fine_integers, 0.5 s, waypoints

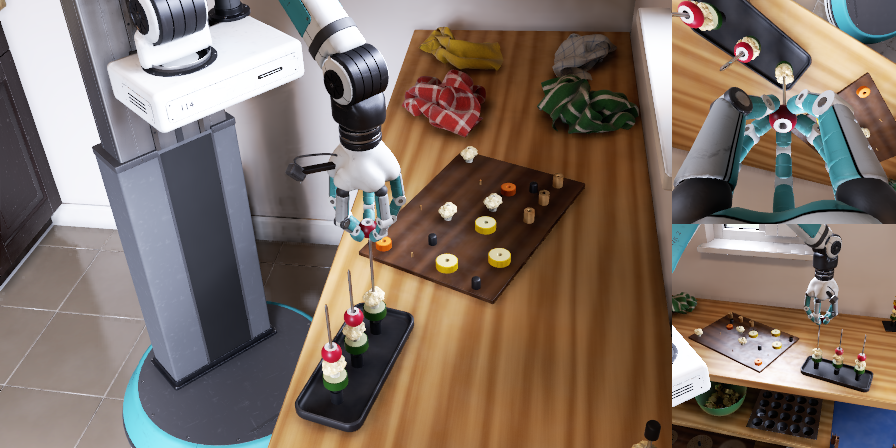R 621 -2 1049, 0 0 -100, -18 98 0, 24, tips 0 -21 147, 18 -6 146, 11 16 147, -12 16 147, -19 -7 147. Base. Camera 1431 -606 1797, -67 45 -59, 61 79 -8
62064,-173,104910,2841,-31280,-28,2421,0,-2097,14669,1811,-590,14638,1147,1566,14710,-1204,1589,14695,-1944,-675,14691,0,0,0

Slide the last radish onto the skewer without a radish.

61969,-9,100596,2840,-31279,-28,958,0,-1311,14282,913,-192,14240,657,663,14206,-703,591,14196,-947,-275,14194,-7,-20,1
